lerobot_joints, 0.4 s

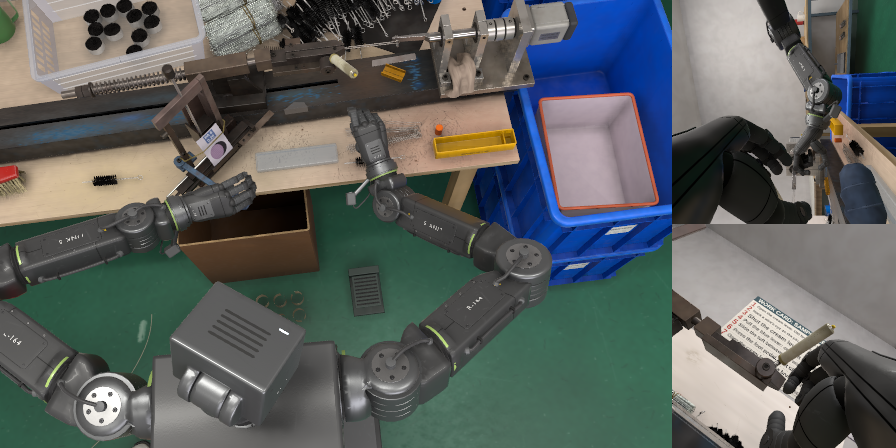R joints 70 60 -97 106 -65 -50 137, 632 -213 864, 90 28 -34, 33 10 94, 11, tips 15 23 91, 15 56 91, 5 36 62, -8 34 56, -18 34 49. L joints 96 59 -105 131 9 -5 26, 474 12 912, 70 -47 -53, 30 88 -38, 36, tips 13 -15 105, 18 -64 105, 3 -64 105, -10 -64 102, -23 -66 92. Torso joints 558. Base. Camera 0 -175 1983, 34 1 -94, -8 -100 -4
{"right_j1.pos": 69.7, "right_j2.pos": 59.5, "right_j3.pos": -96.9, "right_j4.pos": 106.0, "right_j5.pos": -64.9, "right_j6.pos": -49.9, "right_j7.pos": 137.3, "right_grip.pos": 13, "right_thumb_x.pos": 14.9, "right_thumb_y.pos": 23.0, "right_thumb_z.pos": 90.6, "right_index_x.pos": 14.6, "right_index_y.pos": 55.9, "right_index_z.pos": 91.3, "right_middle_x.pos": 5.3, "right_middle_y.pos": 36.4, "right_middle_z.pos": 62.5, "right_ring_x.pos": -8.2, "right_ring_y.pos": 34.2, "right_ring_z.pos": 55.5, "right_little_x.pos": -18.2, "right_little_y.pos": 33.6, "right_little_z.pos": 49.4, "left_j1.pos": 96.3, "left_j2.pos": 58.9, "left_j3.pos": -104.8, "left_j4.pos": 130.6, "left_j5.pos": 9.5, "left_j6.pos": -4.7, "left_j7.pos": 26.5, "left_grip.pos": 44, "left_thumb_x.pos": 13.0, "left_thumb_y.pos": -15.2, "left_thumb_z.pos": 104.5, "left_index_x.pos": 17.8, "left_index_y.pos": -63.6, "left_index_z.pos": 105.1, "left_middle_x.pos": 3.5, "left_middle_y.pos": -63.6, "left_middle_z.pos": 105.1, "left_ring_x.pos": -10.5, "left_ring_y.pos": -64.1, "left_ring_z.pos": 102.3, "left_little_x.pos": -23.2, "left_little_y.pos": -65.9, "left_little_z.pos": 92.0, "t1.pos": 557.5, "forward.pos": 0.0, "left.pos": 0.0, "turn_left.pos": 0.0}

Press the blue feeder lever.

{"right_j1.pos": 69.8, "right_j2.pos": 59.6, "right_j3.pos": -96.9, "right_j4.pos": 105.9, "right_j5.pos": -64.9, "right_j6.pos": -49.8, "right_j7.pos": 137.4, "right_grip.pos": 13, "right_thumb_x.pos": 15.0, "right_thumb_y.pos": 23.1, "right_thumb_z.pos": 90.6, "right_index_x.pos": 14.6, "right_index_y.pos": 55.8, "right_index_z.pos": 91.2, "right_middle_x.pos": 5.3, "right_middle_y.pos": 36.5, "right_middle_z.pos": 62.6, "right_ring_x.pos": -8.2, "right_ring_y.pos": 34.2, "right_ring_z.pos": 55.7, "right_little_x.pos": -18.0, "right_little_y.pos": 33.6, "right_little_z.pos": 48.7, "left_j1.pos": 101.2, "left_j2.pos": 72.2, "left_j3.pos": -117.3, "left_j4.pos": 131.5, "left_j5.pos": 0.3, "left_j6.pos": 13.3, "left_j7.pos": 29.8, "left_grip.pos": 45, "left_thumb_x.pos": 13.1, "left_thumb_y.pos": -15.4, "left_thumb_z.pos": 104.4, "left_index_x.pos": 17.8, "left_index_y.pos": -63.6, "left_index_z.pos": 105.0, "left_middle_x.pos": 3.5, "left_middle_y.pos": -63.6, "left_middle_z.pos": 105.0, "left_ring_x.pos": -10.5, "left_ring_y.pos": -63.9, "left_ring_z.pos": 102.3, "left_little_x.pos": -23.2, "left_little_y.pos": -66.1, "left_little_z.pos": 92.0, "t1.pos": 557.2, "forward.pos": 0.0, "left.pos": 0.1, "turn_left.pos": 0.0}
